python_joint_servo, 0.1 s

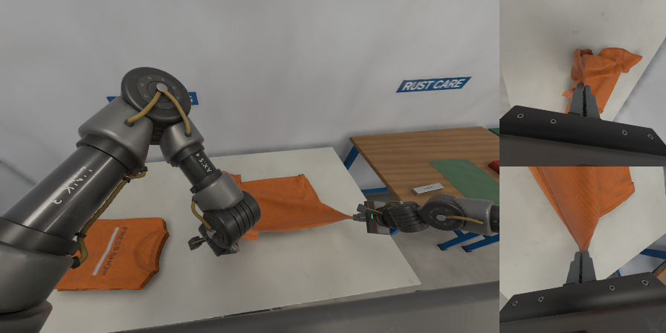R joints 62 80 -107 114 -21 -26 -155, 404 -472 163, 43 8 -90, 89 -18 41, 2. L joints 101 -17 -125 130 -70 -32 146, 362 25 262, 38 -6 -92, 92 2 38, 3. Torso joints 934. Base. Head -6 48. Camera 129 -8 828, 67 -7 -74, -10 -99 0
right.servo_j([1.083, 1.403, -1.874, 1.991, -0.370, -0.450, -2.711])
right.gripper.move(0.002)
left.servo_j([1.758, -0.293, -2.179, 2.275, -1.228, -0.551, 2.556])
left.gripper.move(0.003)
torso.move(0.934)
base.move(0.000, 0.000, 0.000)
head.move(-0.103, 0.837)

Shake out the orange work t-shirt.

right.servo_j([1.054, 1.390, -1.919, 1.976, -0.344, -0.451, -2.718])
right.gripper.move(0.000)
left.servo_j([1.683, -0.327, -2.209, 2.266, -1.222, -0.561, 2.580])
head.move(-0.103, 0.836)
